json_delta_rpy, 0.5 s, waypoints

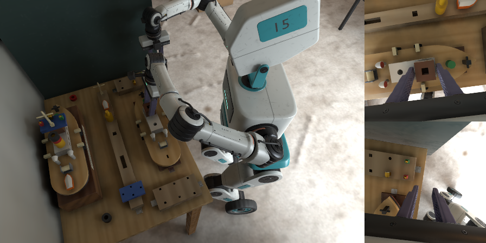R 436 -308 138, 0 0 -100, -93 -36 0, 35. L 467 -52 125, 19 7 -98, 35 -94 0, 55. Base. Camera 346 599 1011, -2 -54 -84, -100 4 0

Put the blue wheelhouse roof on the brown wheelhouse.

{"right": {"position": {"x": -0.2, "y": 0.0, "z": 0.1}}, "left": {"position": {"x": 7.9, "y": 40.4, "z": 41.0}, "rotation": {"roll": -0.5, "pitch": 1.6, "yaw": 0.0}, "grip": 0.60}, "base": {"forward": -0.1, "left": 0.0, "turn_left": 0.0}}
